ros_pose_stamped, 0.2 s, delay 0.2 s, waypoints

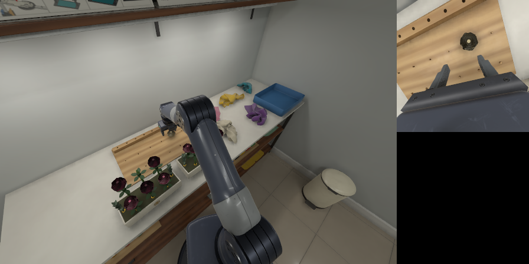R 666 256 120, 27 13 -95, 43 -90 0, 70. Base. Camera 21 145 774, 68 -8 -72, -11 -99 0
pose: {position: {x: 0.6656, y: 0.2556, z: 0.1201}, orientation: {x: -0.964, y: -0.221, z: -0.147, w: 0.032}}
gripper: {position: 0.0698}
base: {forward: 0.0000, left: 0.0000, turn_left: 0.000}

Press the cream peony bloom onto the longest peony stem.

pose: {position: {x: 0.7110, y: 0.2484, z: 0.0841}, orientation: {x: -0.971, y: -0.183, z: -0.153, w: 0.026}}
base: {forward: 0.0005, left: -0.0006, turn_left: 0.000}
